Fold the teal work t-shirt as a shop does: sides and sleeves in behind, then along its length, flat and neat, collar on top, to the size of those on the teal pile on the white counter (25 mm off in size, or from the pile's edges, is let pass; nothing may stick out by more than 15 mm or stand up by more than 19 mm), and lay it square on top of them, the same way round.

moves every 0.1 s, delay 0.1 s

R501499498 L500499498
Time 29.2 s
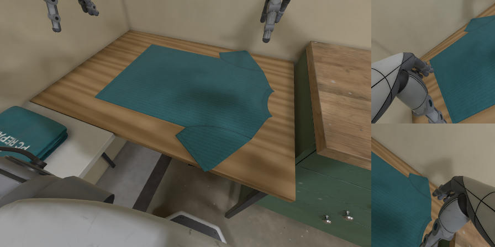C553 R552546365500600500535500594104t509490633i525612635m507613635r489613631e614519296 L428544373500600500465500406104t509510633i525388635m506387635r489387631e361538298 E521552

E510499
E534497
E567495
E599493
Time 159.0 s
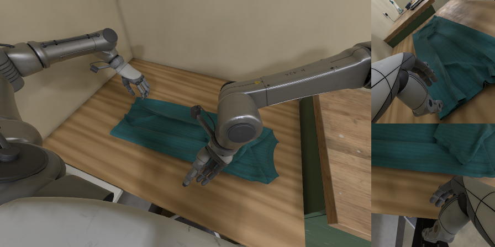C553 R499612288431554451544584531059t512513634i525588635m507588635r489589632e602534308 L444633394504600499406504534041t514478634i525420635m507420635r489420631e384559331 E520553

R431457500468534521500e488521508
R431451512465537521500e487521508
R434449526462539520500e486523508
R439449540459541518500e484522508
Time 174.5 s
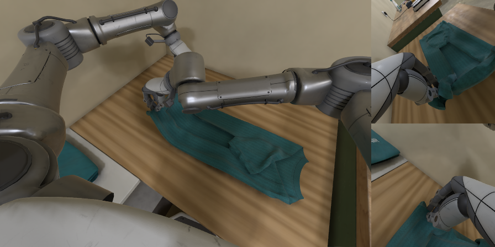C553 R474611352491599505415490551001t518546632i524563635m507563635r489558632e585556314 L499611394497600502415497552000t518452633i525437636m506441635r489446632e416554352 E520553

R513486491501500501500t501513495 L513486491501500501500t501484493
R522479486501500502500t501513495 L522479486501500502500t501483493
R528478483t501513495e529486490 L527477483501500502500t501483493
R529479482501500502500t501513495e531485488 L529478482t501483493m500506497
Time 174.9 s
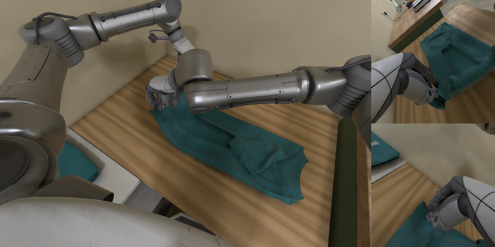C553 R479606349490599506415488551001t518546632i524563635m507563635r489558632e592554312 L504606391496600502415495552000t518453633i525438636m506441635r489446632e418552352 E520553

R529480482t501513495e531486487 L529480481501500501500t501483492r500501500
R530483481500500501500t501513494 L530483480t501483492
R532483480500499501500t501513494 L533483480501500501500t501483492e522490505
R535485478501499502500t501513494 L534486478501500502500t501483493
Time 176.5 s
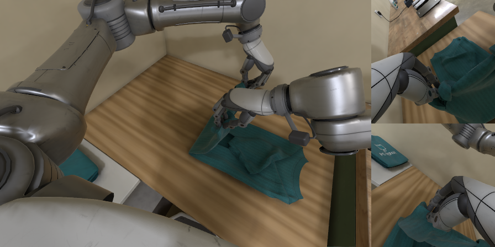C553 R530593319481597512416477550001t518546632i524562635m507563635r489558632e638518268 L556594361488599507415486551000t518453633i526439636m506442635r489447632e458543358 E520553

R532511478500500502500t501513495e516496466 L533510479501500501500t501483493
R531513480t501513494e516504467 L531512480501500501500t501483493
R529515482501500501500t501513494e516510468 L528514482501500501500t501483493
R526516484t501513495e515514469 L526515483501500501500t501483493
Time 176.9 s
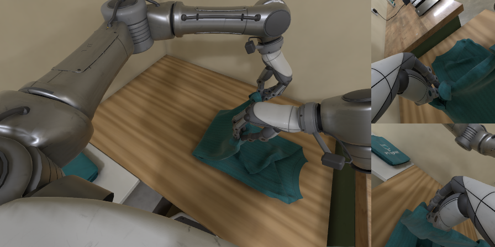C553 R544598311478597513417475550001t518546632i524563635m507563635r489558632e645519253 L569599353486599508416484551000t518453633i526439636m506442635r489447632e471545356 E520553

R524518485500499501500t501513495e513517471 L524517484t501483493
R522519486500499502500t501513495e512518473 L522518485501500500500t501483493
R520520487501500501500t501513495 L519519486502500501500t501483493
R518520488t501513494 L518519487t501483493
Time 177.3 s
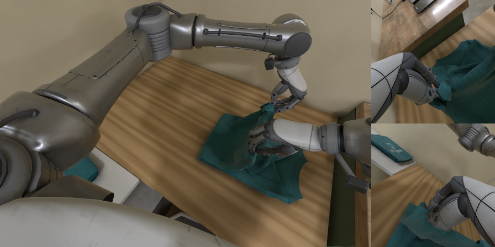C553 R553605305476596514418472549001t518546632i524563635m507563635r489558632e650525243 L579606348484598509416482551000t518453633i526439636m506442635r489447632e480547353 E520553

R516520489500500501500t501513494 L516519489501500500500t501483493
R514520490t501513495 L514520490501500501500t501483493
R513521492501500501500t501513495 L512521492t501483493
R511521493501500501500t501513495 L510520492501500500500t501483493
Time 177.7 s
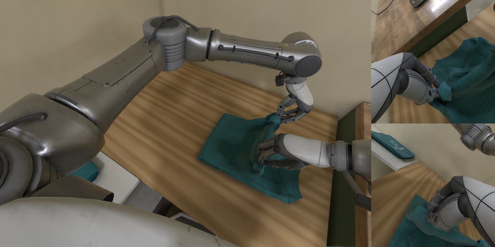C553 R562616300475596515418470549001t518546632i524563635m507563635r489558632e654536231 L587616343482598511416479551000t518453633i526439636m506442635r489447632e490554349 E520553

R509521493501500501500t501513495 L508520493501500500500t501483493
R507520494501500501500t501513494 L507519495501500501500t501483493
R505519496t501513494 L505519495t501483493e514510492
R504519497501500501500t501513495 L504519495t501483493e512509493
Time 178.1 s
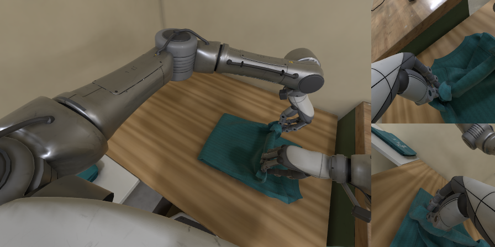C553 R566625298473595517419468549001t518546632i524563635m507563635r489558632e655545226 L591625341480597512417477550000t518453633i526439636m506442635r489447632e495558346 E520553

R502518497t501513495 L502518497501500500500t501483493
R502518497501500501500t501513495 L501517498501500501500t501483493
R501516498t501513495 L500516499t501483493
R500515499t501513494 L500514498t501483493
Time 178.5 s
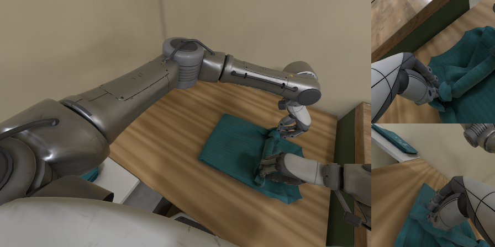C553 R567633297471594517419466548001t518546632i524563635m507563635r489558632e655552224 L593633340479597512417476550000t518453633i526439636m506442635r489447632e497562345 E520553

R499508499t501513494 L500508498501500500500t501483493
R499502499500501501500t501513495 Lt501483493
Rt501513495 Lt501483493
R498499499500500500500t501513495 Lt501483493
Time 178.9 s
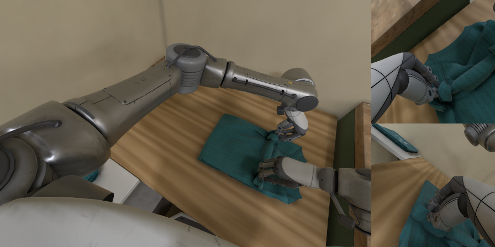C553 R568637297470594518420466549001t518546632i524562635m507563635r489558632e655557223 L593637339479597513417475550000t518453633i526439636m506442635r489447632e498564343 E520553

R498499500t501513495 Lt501483493
Rt501513494 L498499500t501483493
Rt501513494 Lt501483493
Rt501513495 Lt501483493
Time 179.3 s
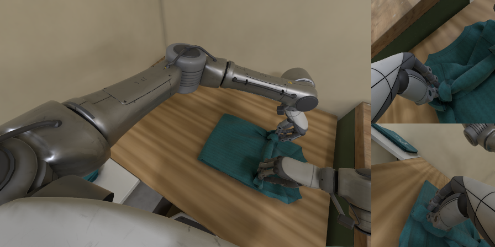C553 R567637297470594518420465549001t518546632i524563635m507563635r489558632e655557223 L593637339479597513417475550000t518453633i526439636m506442635r489447632e498564343 E520553

Rt501513495 L498499500t501483493
R497499500t501513495 L496499500t501483493
R497500501t501513495 L496499500t501483493
Rt501513494 Lt501483493
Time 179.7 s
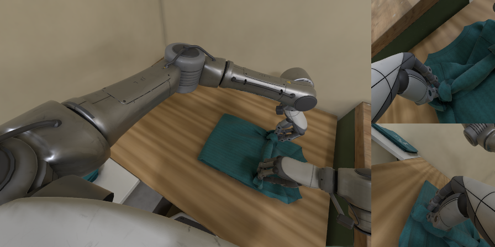C553 R567637298470594518420465549001t518546632i524563635m507563635r489558632e655557224 L592637340479597513417475550000t518453633i526439636m506442635r489447632e497564344 E520553

Rt501513494 Lt501483493
R499499499t501513494 Lt501483493
Rt501513495 Lt501483493
Rt501513495 Lt501483493
Rt501513495 Lt501483493
R499499499t501513495 L500499499t501483493
R501500498500500499500t501513495 L501500498t501483493
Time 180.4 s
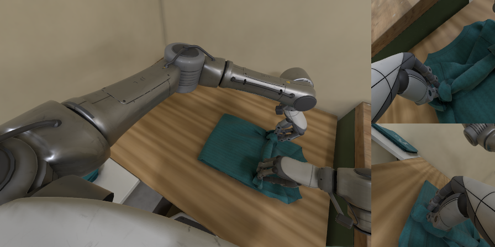C553 R567637298470594518420465549001t518546632i524563635m507563635r489558632e655557224 L592637340479597513417475550000t518453633i526439636m506442635r489447632e497564344 E520553

R503501497t501513494 L503500497t501483493
R504501497499500499500t501513494 L504500496t501483493
R504501496499500499500t501513494 L505500496t501483493
R504501496499500498500t501513495 L505501496t501483493
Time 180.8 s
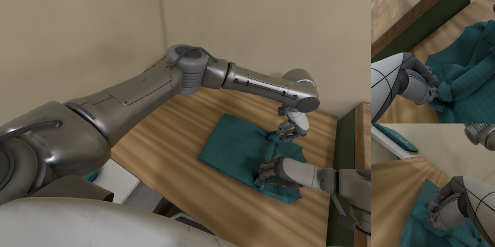C553 R569638296472594517419467549001t518546632i524562635m507563635r489558632e655555223 L595638338479597513417475550000t518453633i526439636m506442635r489447632e500565342 E520553

R504502496t501513495 L505501495t502483493
R504502496499500498500t501513495 L505500496t502483493
R504501496t501513495 L504500496t502483493
R503500497t501513494 L503500496t502483493
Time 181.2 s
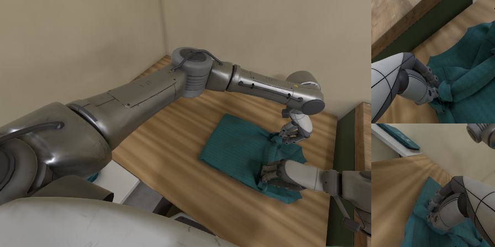C553 R571639295474595516419470549001t518546632i524563635m507563635r489558632e655553222 L597638337479597513417475550000t518453633i526439636m506442635r489447632e503565340 E520553

R502501498t501513494 L502500497t502483493
R500500499500500499500t501513494 Lt502483493
Rt501513495 Lt502483493
Rt501513495 Lt502483493
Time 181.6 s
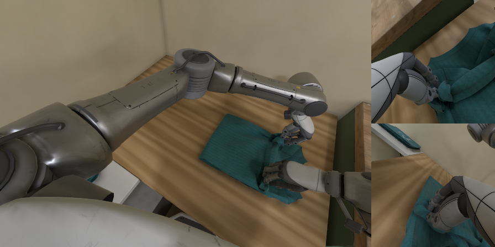C553 R572639294475595516418470549001t518546632i524562635m507563635r489558632e655553222 L598639336479597513417475550000t518453633i526439636m506442635r489447632e503566340 E520553

Rt501513495 Lt502483493
R499499499t501513495 Lt502483493
R501499498t501513495 L501499498t502483493
R503499497t501513495 L503499497t502483493
R504500496t501513494 L504498496t502483493
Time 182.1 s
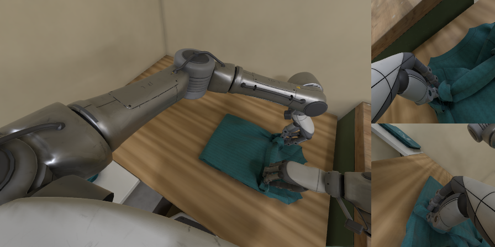C553 R573639294475595516418470549001t518546632i524562635m507563635r489558632e655553221 L599639336479597513417475550000t518453633i526439636m506442635r489447632e504566339 E520553

R504500496t501513495 L504498496t501483493i497513495
R502499497498500498500t500508497i499493497m499495498r500502500 L505500495499500498500t501490495i497509496m500502498r500496500
R501499498497500495500t499498501i500498500m499499500r500505500 L507500494498500497500t500498499i498505498m500501499r500495500
R500498499496499494500t498488502i501505500m500505500r500509499 L505500496498500496500t498509501i499498499m500495500r500491500
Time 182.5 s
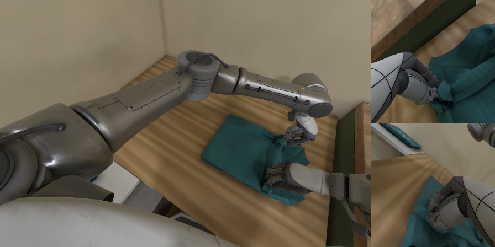C553 R574639293477596514418473550001t518545632i524562635m507563635r489559632e655549222 L601639335480597512417477550000t518453633i525439636m507441635r489445632e506567338 E520553

R501498499496499494500t498491502i501503501m500502500r500506500 L502499497498500496500t499507502i500500499m500497501r500494500
R503498497496500493500t498489501i501506500m500505500r500506500 L503499497497500496500t498510501i500496500m500494501r500493500
R505498495496500494500t499492500i500506500m500506500r500507500 L505499495498500496500t499509500i500493500m500493500r500493500
R504498496498500496500t499494500 L503498496499500497500t499509500i500490501m500491500r500491500
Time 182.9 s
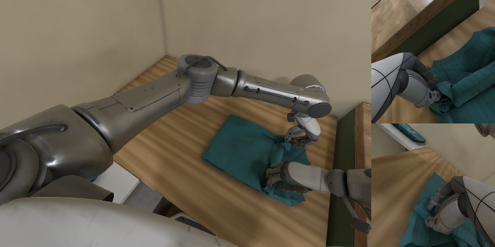C553 R576639292486599509415483551017t516534634i525567635m506567635r489568631e654541229 L604639333485599508416483551010t516463635i525437635m507436635r489436631e505569337 E520553

Re500501500 L500498498
Rr500501500 L499499499e503498499
Re501507497 Li500499500
hold
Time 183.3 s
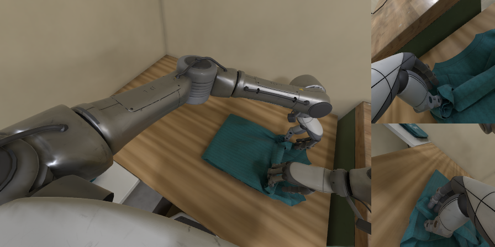C553 R577638291488599508415486551026t515529634i525571635m507572635r489572631e654540229 L605638332487599508415485551025t515470634i525428636m507429635r489428632e505568338 E520553

Re501510495
Re501513493
Re501514492
Re501515491
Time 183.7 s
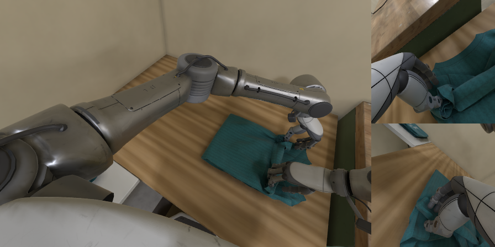C553 R577638291488599508415486551026t515529634i525571635m507572635r489572631e655543226 L605638332487599508415485551026t515470635i525428636m507429635r489428632e505567338 E520553

Re500517491
Re500518490
Re500520489
Re499521489
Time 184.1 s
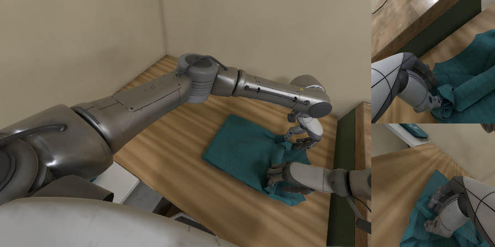C553 R577638291488599508415486551026t515529634i525571635m507572635r489572631e655549222 L605638332487599508415485551026t515470635i525428636m507429635r489428632e505568338 E520553

R499499499t500499500i500501500m500501500r500501500e499519489 L499498499t500501500i500499500m500499500r500498500
R501498498498500497500e500510494 L502498497499500498500
R504498496497500495500e500497502 L504498496498500497500m500499500r500499500
R505498496496500494500e500493506 L504498496498500496500
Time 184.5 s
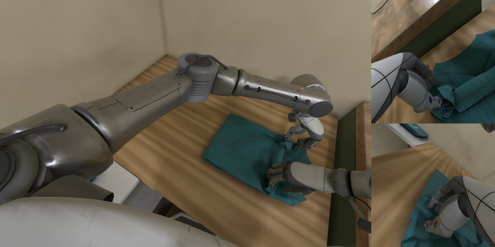C553 R578638291490599506415488551027t515529634i525572635m507572635r489573631e655555218 L606638332488599507415486551027t515471634i525428636m507428635r489427632e505567338 E520553

R504498496496500494500e500493508 L504498496498500496500
R504497497496500494500 L505498496498500496500
R504497496496500494500 L505499495497500496500
R504499496496500493500 L504500495497500496500
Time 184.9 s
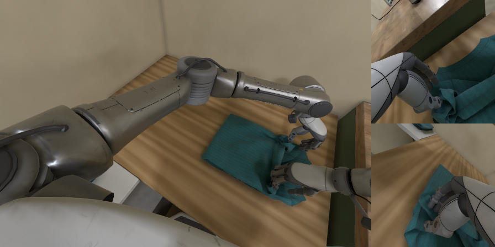C553 R581637289499600500414499552028t515528634i525572635m507573635r489573631e655551221 L609638330494600504415493552027t515471634i525427636m507427635r489427632e505570337 E520553

R504499496497500494500 L504500496498500496500
R504499496497500495500 L505499496499500497500
R505500496498500496500 L505500495499500498500
R505500496 L505501495
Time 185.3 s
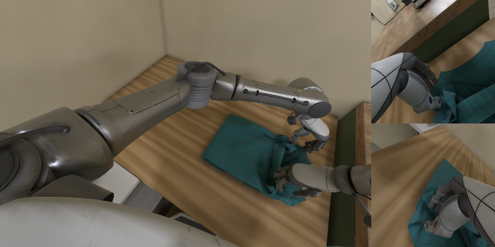C553 R584638287507600496415508552028t515528634i525572635m507573635r489573631e655549222 L611638329499600501414498552027t515471634i525427636m507427635r489427632e506572336 E520553

R505500495 L504501495
R506500495 L504500495e508499493
R506500495 L505500495e509494493
R505501495 L505500496e510494493
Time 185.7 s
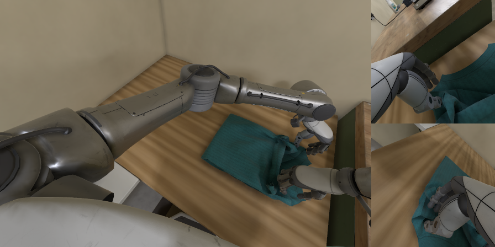C553 R587638286508600495415510552028t515528634i525572635m507573635r489573631e655548220 L614639327499600500414499552027t515471634i525427636m507427635r489427632e508572335 E520553

R505501495 L505500496e510496492
R506501495 L505501495e510497491
R505499496 L505499495e509494492
R503495497 L502494496e507491496
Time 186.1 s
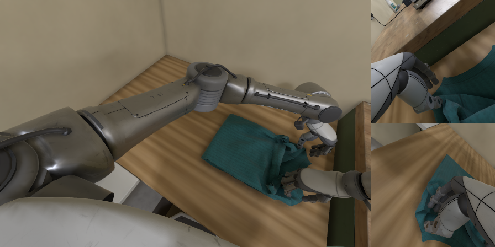C553 R590639283508600495415510551028t515528634i525572635m507573635r489573631e655546216 L617640325499600500414499552027t515471634i525427636m507427635r489427632e512569332 E520553

R500489498 L500489498e505489498
R499485499 L500484499e504489499
R500483499 L500482499
R501482499 L500482498
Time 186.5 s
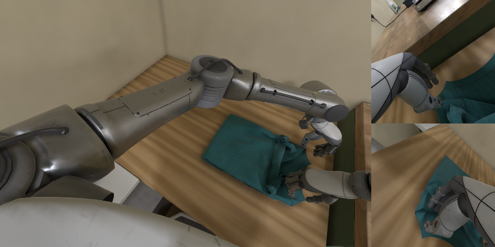C553 R591634283508600495415510551028t515528634i525572635m507573635r489573631e654543213 L618635324499600500414499552027t515471634i525427636m507427635r489427632e513564332 E520553

R501482498 L500482498
R499485498 L500484498e502490499
R499488499 L499487499e502489499
R499493499 L499492499e502494498
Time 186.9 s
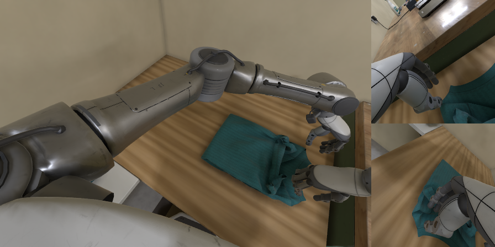C553 R592628282509600495415510552028t515528634i525572635m507573635r489573631e654539211 L619629324500600500414500552027t515471634i525427636m507427635r489427632e513560333 E520553

Le502499497
R499499500
hold
hold
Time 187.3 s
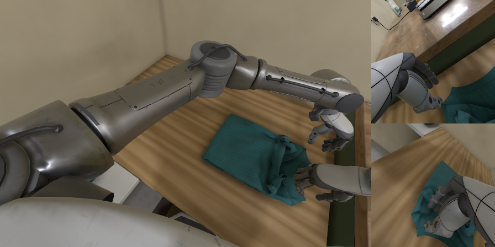C553 R592626283508600495415510552028t515528634i525572635m507573635r489573631e653538210 L619627324499600500414499552027t515471634i525427636m507427635r489427632e513558333 E520553

L497498499
L491495503
L484491508
L478488512
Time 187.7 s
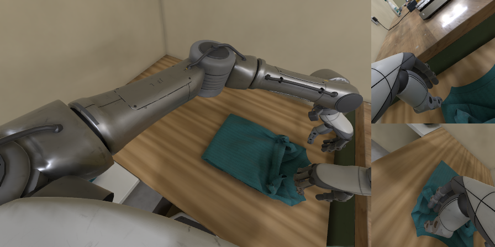C553 R592626283508600495415510552028t515528634i525572635m507573635r489573631e653538211 L617626325499600500414499552027t515471634i525427636m507427635r489427632e510557337 E520553

L476487513
L474488513e479491516
L471490514e474491517
L469494516e471496517
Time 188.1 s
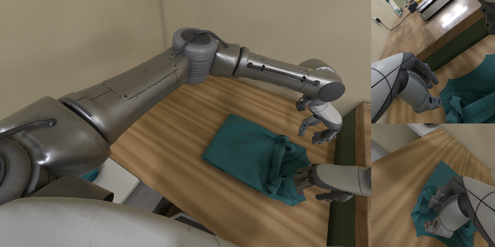C553 R592627282508600495415510552028t515528634i525572635m507573635r489573631e654539210 L607622331500600500414500552027t515471634i525427636m507427635r489427632e499553345 E520553

L467498517499500500500e471500516
L465499518e470499515
L464499518
L464501518500500499500
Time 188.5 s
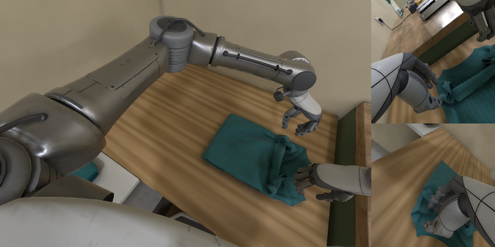C553 R592626282508600495415510552028t515528634i525572635m507573635r489573631e654538210 L593621338500600500414500552027t515471634i525427636m507427635r489427632e485551352 E520553

L464501518
L464502517499500500500
L465504516e471504507
L466505516e472502506
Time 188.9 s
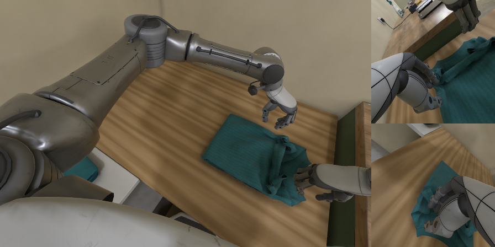C553 R592626282508600495415510551028t515528634i525572635m507573635r489573631e654538210 L580621345502600500414502551027t515471634i525427636m507427635r489427632e473553355 E520553

L467505515500500500500e472504505
L470506513e475505504
Re500501502 L473506512e478505502
L476507510499500500500e480508501
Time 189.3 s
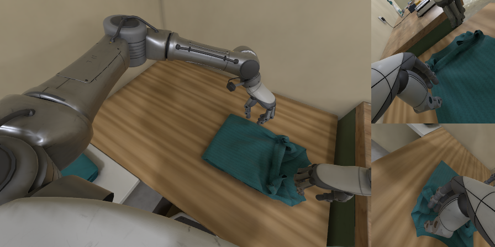C553 R592626282508600495415510551028t515528634i525572635m507573635r489573631e654538210 L566623352502600499414502551027t515471634i525427636m507427635r489427632e460553358 E520553

L480505509e486504501
L487505504
L495500501
hold
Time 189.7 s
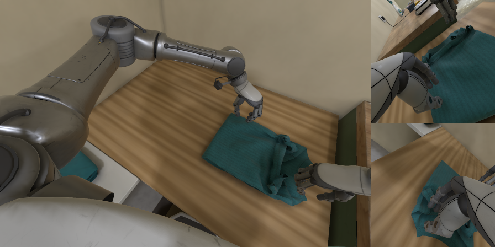C553 R592625282508600495415510551028t515528634i525572635m507573635r489573631e654537209 L558625356502600499414503551028t515471634i525427636m507427635r489427632e453553358 E520553

hold
hold
hold
R498497506499500499500t499496500i500504500m500504500r500504500 L498502499
